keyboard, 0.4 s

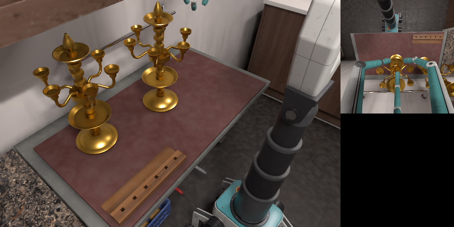R 75 294 756, -1 100 0, -95 -1 -32, 43, tips 0 -28 200, 24 13 199, -24 14 199. Base. Camera 791, 0 70 71, 100 -1 0

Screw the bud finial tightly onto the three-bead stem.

esc
